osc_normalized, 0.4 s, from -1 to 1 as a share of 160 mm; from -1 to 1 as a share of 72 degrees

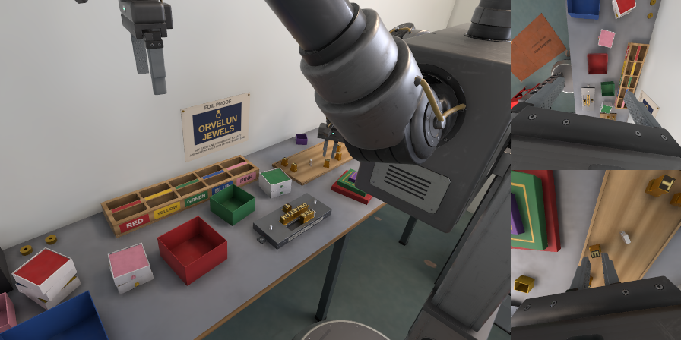R 477 -336 66, 0 0 -100, 89 46 0, 22. L 447 402 527, 0 0 -100, 96 -27 0, 110. Base. Camera -70 665 703, 57 -60 -55, -70 -71 4

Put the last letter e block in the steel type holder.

[-0.004, 0.001, -0.082, 0.000, 0.000, 0.000, 0.60, 0.000, 0.000, 0.000, 0.000, 0.000, 0.000, -1.00, 0.000, 0.000, 0.000]
